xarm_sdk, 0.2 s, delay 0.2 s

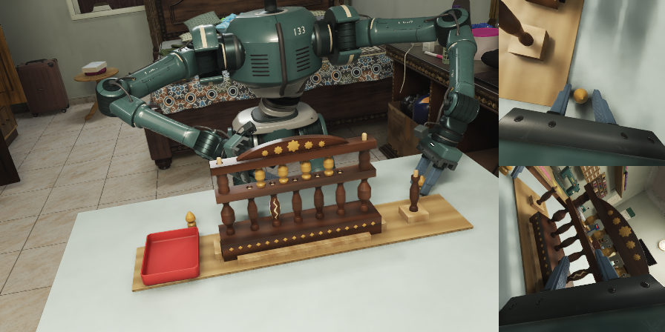R 547 -116 145, 76 64 -10, 27 -17 95, 48. L 513 253 22, 1 -43 -90, -100 0 -1, 39. Base. Camera 1441 -247 623, -89 8 -45, 14 98 -11
right.set_servo_cartesian([547.4, -116.2, 145.2, 96.2, -17.6, 128.5])
right.set_gripper_position(372)
left.set_servo_cartesian([513.2, 253.1, 22.2, -179.5, -25.3, -90.5])
left.set_gripper_position(303)
base.move(0.0, 0.0, 0.0)

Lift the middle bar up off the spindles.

right.set_servo_cartesian([551.5, -131.4, 110.4, 93.5, -4.8, 118.1])
left.set_servo_cartesian([519.9, 245.4, 67.5, -179.2, -27.6, -90.5])
left.set_gripper_position(304)
base.move(0.0, 0.1, 0.0)
